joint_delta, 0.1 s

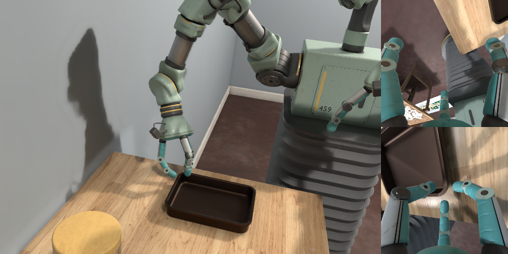R joints 141 24 138 122 60 50 -173, 382 -407 37, 35 36 -87, -61 -61 -50, 36, tips 0 -26 146, 22 13 147, -24 14 146. L joints 121 11 -90 83 -103 123 -58, 453 -3 272, 0 0 -100, 0 -100 0, 142, tips 0 82 147, 71 -41 147, -71 -41 147. Torso joints 350. Camera 1153 -233 566, -88 -19 -45, -25 97 8

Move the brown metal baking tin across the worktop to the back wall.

R500524515499511468496491t500505500i495497500m504498500 L500501500501500500500500
